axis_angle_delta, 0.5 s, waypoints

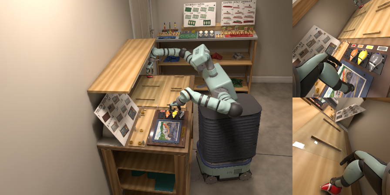R 606 -375 67, -1 1 -100, 70 71 0, 29, tips 13 11 105, 13 68 105, 6 37 62. L 481 336 110, 0 0 -100, -82 57 0, 41, tips 13 -2 104, 12 -76 105, 5 -37 62. Base. Camera 644 1673 1085, 1 -85 -53, -99 5 -10

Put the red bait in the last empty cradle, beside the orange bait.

right position: 0.7 -4.0 -1.7; rotation: -0.09 -0.17 0.98 5.6; thumb: 0.0 0.0 0.0; middle: 0.0 0.0 0.0
left position: 0.0 0.0 0.0; gripper: 4.2; thumb: 0.0 0.1 0.0; index: 0.0 0.0 0.0; middle: 0.0 0.0 0.0
base: 0.0 0.0 0.0
